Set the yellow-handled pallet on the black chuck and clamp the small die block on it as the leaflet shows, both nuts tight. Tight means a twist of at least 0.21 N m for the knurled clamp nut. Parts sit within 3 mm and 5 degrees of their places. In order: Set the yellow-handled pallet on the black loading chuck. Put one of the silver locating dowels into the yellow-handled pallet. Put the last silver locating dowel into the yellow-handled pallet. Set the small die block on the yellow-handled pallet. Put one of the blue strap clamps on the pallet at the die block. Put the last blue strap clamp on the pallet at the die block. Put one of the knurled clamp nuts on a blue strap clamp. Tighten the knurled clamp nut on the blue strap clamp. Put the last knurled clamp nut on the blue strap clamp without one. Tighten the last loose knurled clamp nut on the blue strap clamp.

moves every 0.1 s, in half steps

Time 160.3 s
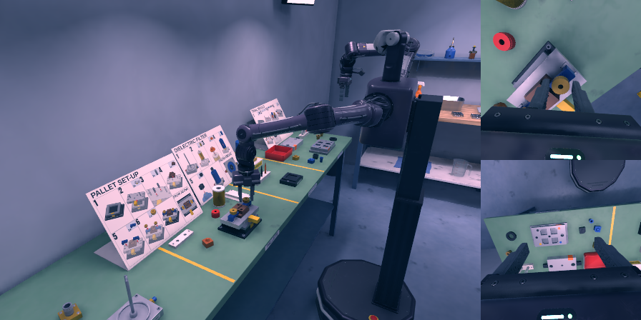C523 R652599710500600500448500415110e723528686 L503667533500600500597500525037e566571504

L502498500500390500500
L504498501500388500500e497504505
L502498500500388500500
L501496502501388502500
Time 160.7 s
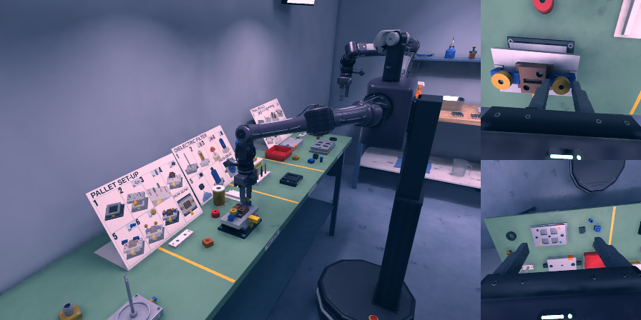C523 R652599710500600500448500415110e723528686 L503667533500600500544500590037e566573504

L504498499500388502500
L504498499500388500500
L502498500502388500500
L502500499500388500500e497502503
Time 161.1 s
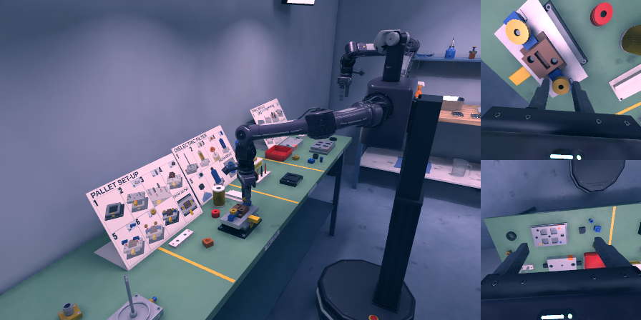C523 R652599710500600500448500415110e723528686 L503667533500600500460500592037e567575502

L502500499500388500500
L502496500500388500500
L504498499500388500500
L502498500500388500500
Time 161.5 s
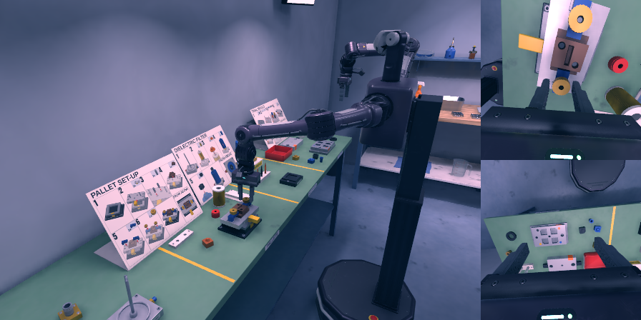C523 R652599710500600500448500415110e723528686 L503667533500600500404500529037e567576502

L502498500500388500500
L502498500500390500500e499502506
L502498499500390500500
L502498500500388502500
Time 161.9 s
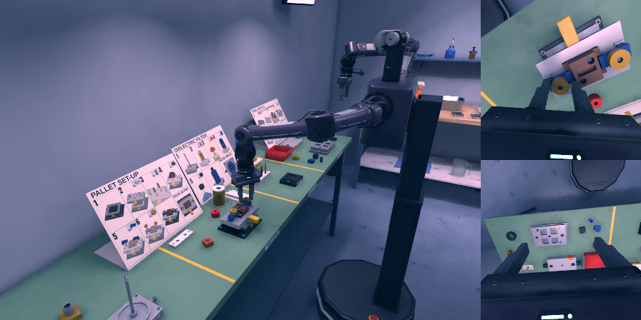C523 R652599710500600500448500415110e723528686 L503667533500600500416500447037e567578502

L504498501500388502500
L504498501502388500500
L504498499502388500500e495502503
L502498499500392500500
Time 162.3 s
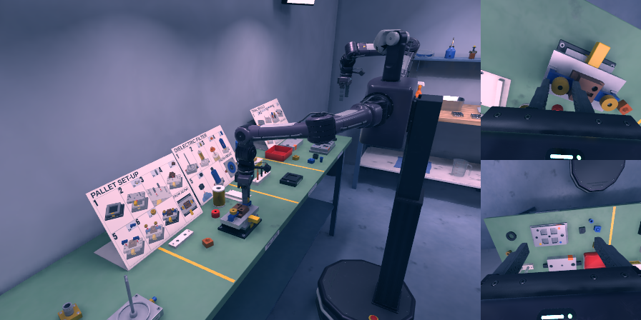C523 R652599710500600500448500415110e723528686 L503667533500600500486500401037e567579502

L502498500500408500500
L502500500500428500481
L502498500502460500500
hold
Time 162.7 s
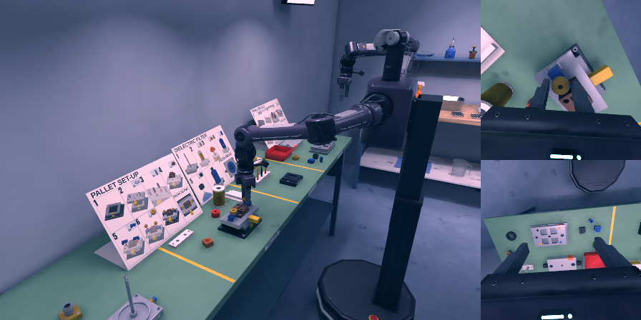C523 R652599710500600500448500415110e723528686 L503667533500600500529500404034e567580502

hold
L504498499498500500500
hold
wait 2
L504498499500528500500
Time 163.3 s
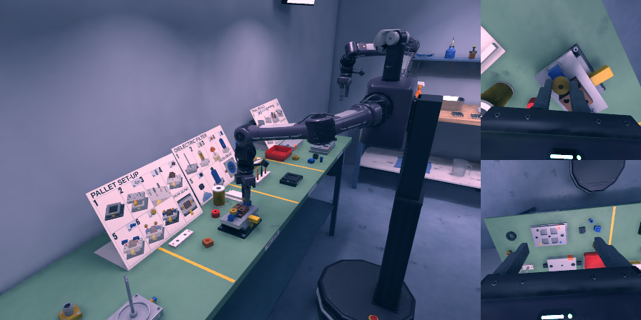C523 R652599710500600500448500415110e723528686 L503667533500600500529500404028e567580502

L504498499500560500500
L504498499498586500500
L504498499498604500500e494490507
L504498499500612500500
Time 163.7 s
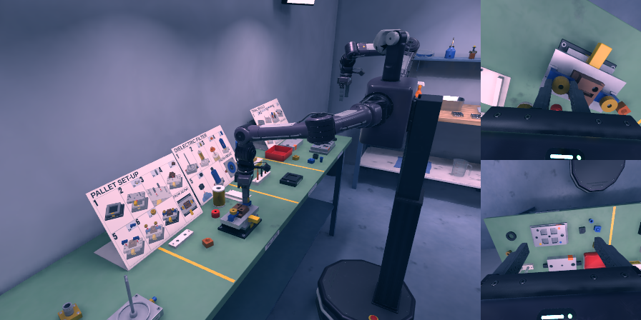C523 R652599710500600500448500415110e723528686 L503667533500600500469500405028e567579502

L505498497498614500500
L505498497498612500500
L503498497500612500500
L503498497498612501500
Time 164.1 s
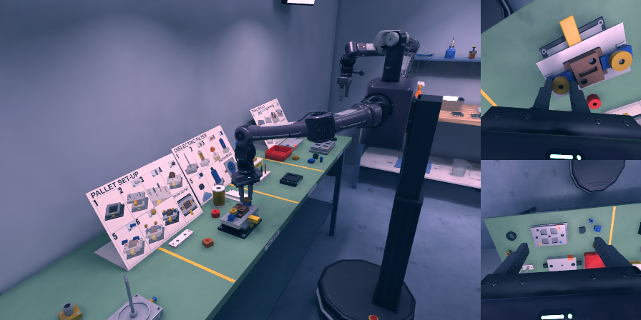C523 R652599710500600500448500415110e723528686 L503667533500600501407501463028e567578502

L503498497498612501500e495488505
L502498499500614500500
L502498499500612500500
L503498497500612502500
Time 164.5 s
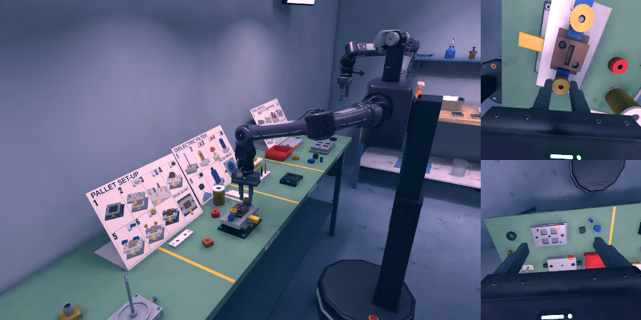C523 R652599710500600500448500415110e723528686 L503667533500600500412500547028e567576502

L503498497500612502500
L503498497500612502500
L502498499500612502500e496488507
Re495498503 L502500499500610500500
